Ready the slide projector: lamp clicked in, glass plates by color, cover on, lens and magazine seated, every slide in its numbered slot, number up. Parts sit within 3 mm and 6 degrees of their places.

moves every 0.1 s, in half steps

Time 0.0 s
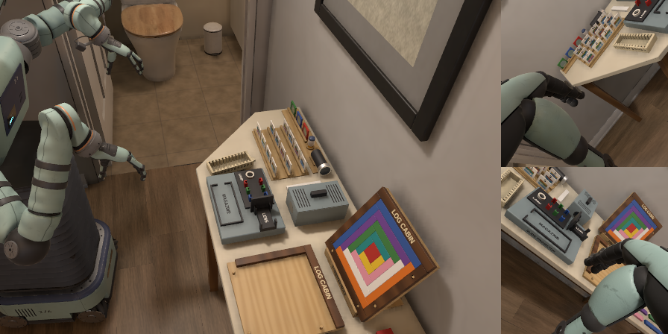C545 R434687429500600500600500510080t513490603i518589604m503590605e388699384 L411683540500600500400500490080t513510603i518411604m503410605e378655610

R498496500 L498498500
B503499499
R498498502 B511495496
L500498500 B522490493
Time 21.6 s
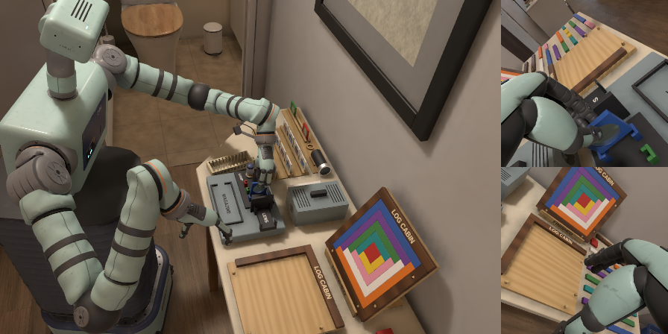C545 R489687385500600500600500495080t513490603i518589604m503590605e437698348 L522722460489599489472507596002t513468604i518454605m504453605e471701535

L500504502
L504502502
L502502502500500498500
L496504502500500494500
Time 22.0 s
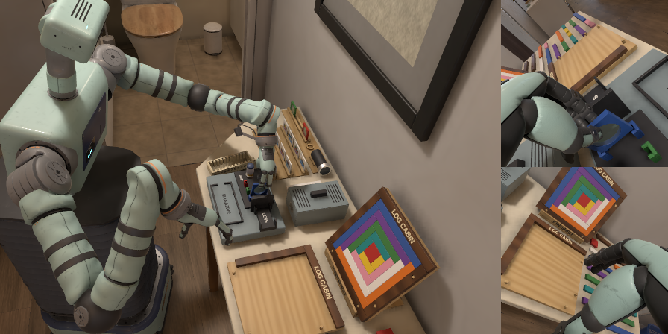C545 R489687385500600500600500495080t513490603i518589604m503590605e437698348 L523724460490599489472507596002t513468604i518454605m504453605e471701535

L494504502502500492500
L496502502
hold
hold
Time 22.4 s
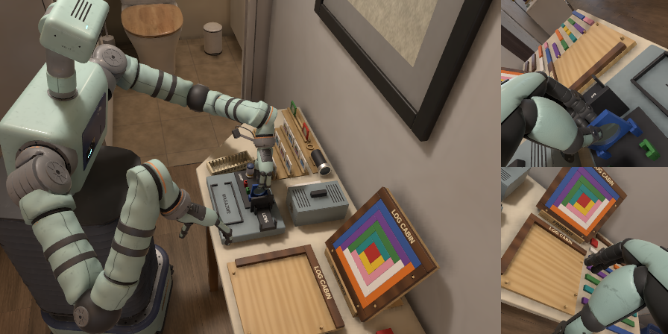C545 R489687385500600500600500495080t513490603i518589604m503590605e437698348 L522725460493599491472507596002t513468604i518454605m504453605e470702535

hold
hold
hold
L498498504
hold
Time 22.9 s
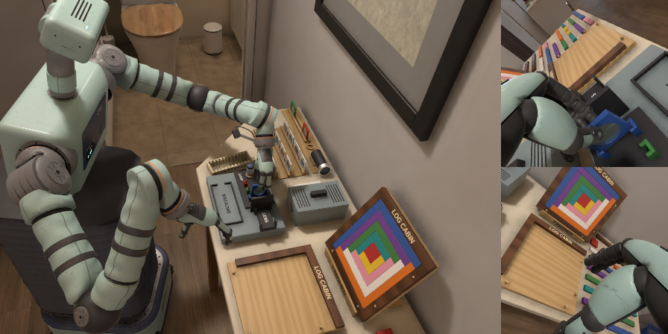C545 R489687385500600500600500495080t513490603i518589604m503590605e437698348 L522725460493599491472507596002t513468604i518454605m504453605e470702536

hold
hold
L492508500505500490500
L486518497511502481500
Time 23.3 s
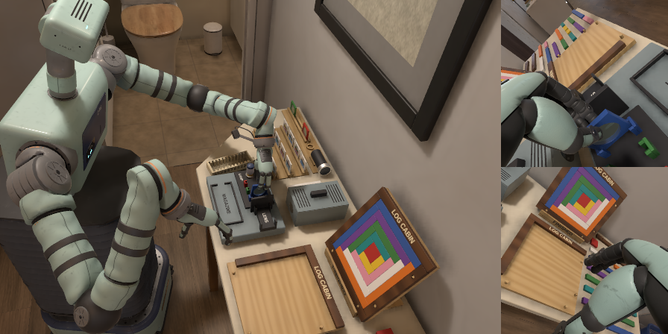C545 R489687385500600500600500495080t513490603i518589604m503590605e437698348 L522725461494599491472507596002t513468604i518454605m504453605e469703536

L490512497509502484500
L496504500
hold
L498498502
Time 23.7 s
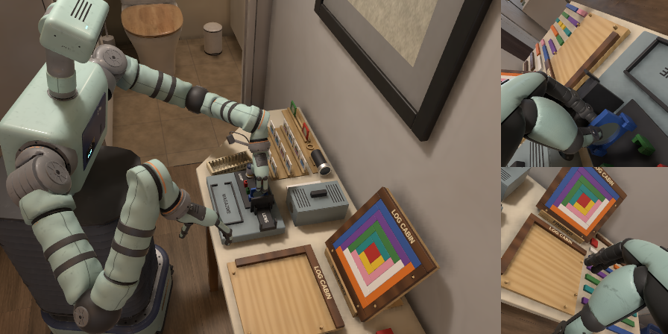C545 R489687385500600500600500495080t513490603i518589604m503590605e437698348 L521728460502600496473504596002t513468604i518454605m504453605e468705536

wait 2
Lt500496499i500504499m500501500
L498496502t501500500i500501500m500501500
Lt500501500i500499500m500499500
L498496502t500502500i500498500m500498500
Lt500502500i500497500m500497500
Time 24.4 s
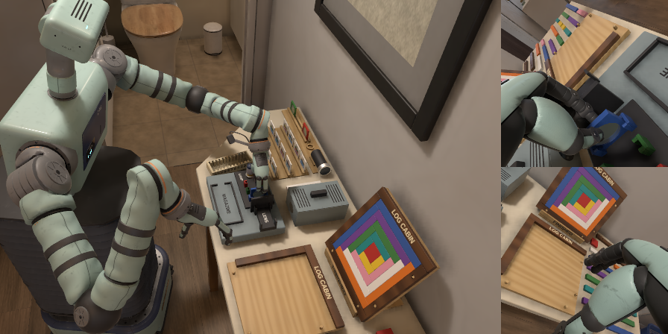C545 R489687385500600500600500495080t513490603i518589604m503590605e437698348 L521728460502600496473504596005t513470604i518452605m504452605e469704536

Lt500503500i500497500m500497500
Lt500505500i500493500m500495500
L498490502m500495500
L500468508500496500500t500504500
